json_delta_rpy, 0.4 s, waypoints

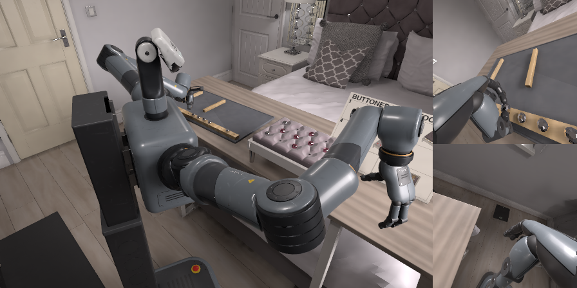R 514 -393 244, 2 45 -89, 0 -89 -45, 96, tips 17 -13 122, 29 102 125, 6 107 124, -18 107 121. L 329 633 67, 1 1 -100, -35 -94 -1, 6, tips 17 -30 107, 25 -61 109, 6 -44 68, -13 -40 60. Base. Camera -56 -713 767, 31 77 -56, 92 -38 -2

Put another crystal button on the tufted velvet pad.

{"right": {"position": {"x": 0.6, "y": 0.0, "z": -0.5}, "thumb": {"thumb_x": -0.3, "thumb_y": 0.4, "thumb_z": -0.1}, "index": {"index_x": 0.6, "index_y": 3.2, "index_z": -1.9}, "middle": {"middle_x": 0.0, "middle_y": 0.0, "middle_z": -0.1}, "ring": {"ring_x": 0.5, "ring_y": 0.1, "ring_z": -0.1}}, "left": {"position": {"x": 54.5, "y": -77.7, "z": 30.1}, "rotation": {"roll": 0.0, "pitch": 0.4, "yaw": -6.5}, "grip": 0.00, "thumb": {"thumb_x": 1.0, "thumb_y": -7.0, "thumb_z": -2.1}, "index": {"index_x": -1.0, "index_y": 6.7, "index_z": -3.4}, "middle": {"middle_x": 0.0, "middle_y": 0.0, "middle_z": -3.5}, "ring": {"ring_x": 0.0, "ring_y": -0.9, "ring_z": -2.0}}}
